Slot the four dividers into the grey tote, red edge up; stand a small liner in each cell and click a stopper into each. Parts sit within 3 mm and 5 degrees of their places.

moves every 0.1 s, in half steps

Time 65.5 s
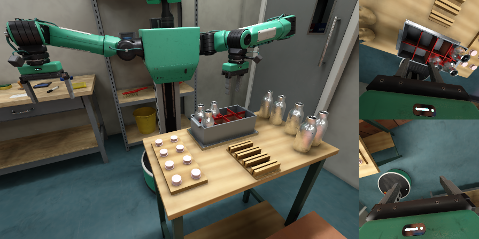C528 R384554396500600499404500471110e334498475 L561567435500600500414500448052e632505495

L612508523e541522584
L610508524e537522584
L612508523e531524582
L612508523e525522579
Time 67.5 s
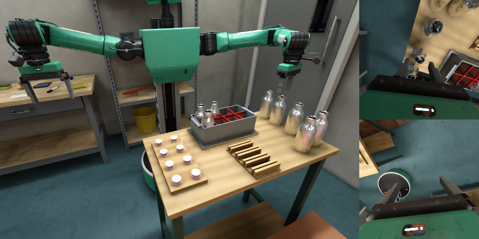C528 R384554396500600499404500471110e334498475 L623572446500600500414500448052e645517537

hold
hold
L501512502
L501526502
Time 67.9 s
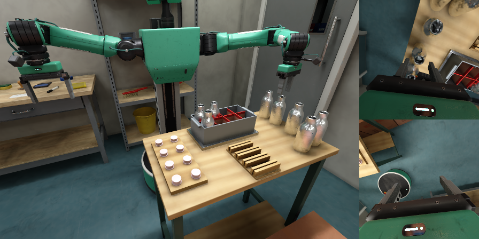C528 R384554396500600499404500471110e334498475 L623574446500600500414500448052e645517537

L501540502
L498548501e500502496
L498540501
L499524503
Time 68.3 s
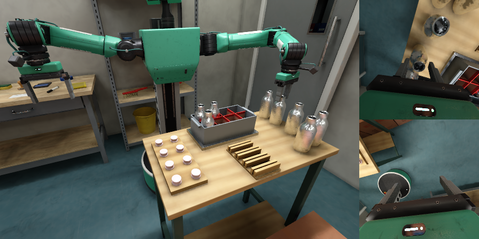C528 R384554396500600499404500471110e334499475 L622583446500600500414500448052e645518536

hold
L501502502
hold
L498498501500500500460
L499498503500500500460
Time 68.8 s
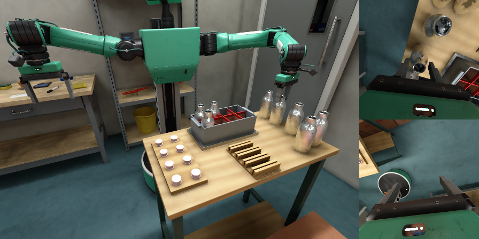C528 R384554396500600499404500471110e334499475 L622584446500600500414500448044e645518536

L499498503500500500460
L501498502500500500490
L501498502500500500490
L501498502500500500490
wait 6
